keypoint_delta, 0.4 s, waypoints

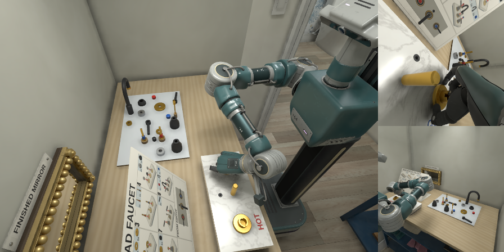R 127 661 377, 9 89 44, -99 2 15, 31, tips 16 16 112, 15 79 113, 6 45 63, -10 43 56, -22 42 51. Base. Camera 717, -2 74 68, 100 2 0

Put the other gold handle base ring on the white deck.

R500496500504501499495501501t500498502i500501502m500500500r500500500l500500500 B500500500
